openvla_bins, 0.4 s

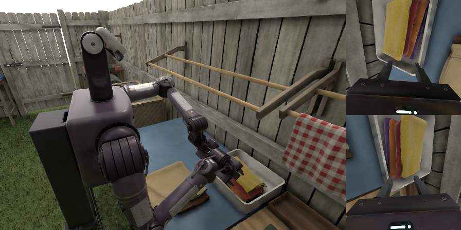R 297 296 848, 54 59 61, 70 -71 7, 58. L 223 232 968, 53 59 61, -70 71 -7, 58. Base. Camera 811, -1 -90 -44

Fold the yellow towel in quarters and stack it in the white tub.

113 111 100 132 132 120 133 105 108 115 132 131 120 134 128 128 128
